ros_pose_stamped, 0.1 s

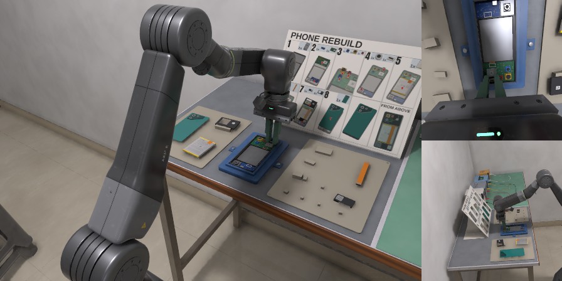R 637 -48 28, -10 0 -100, 0 100 0, 11. Base. Camera -126 -405 602, 65 50 -57, 58 -82 -6
pose: {position: {x: 0.6365, y: -0.0484, z: 0.0282}, orientation: {x: -0.001, y: -0.999, z: 0.001, w: 0.049}}
gripper: {position: 0.0112}
base: {forward: 0.0000, left: 0.0000, turn_left: 0.000}

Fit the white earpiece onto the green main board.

pose: {position: {x: 0.6360, y: -0.0481, z: 0.0259}, orientation: {x: -0.001, y: -0.999, z: 0.001, w: 0.049}}
gripper: {position: 0.0090}
base: {forward: 0.0000, left: -0.0001, turn_left: 0.000}
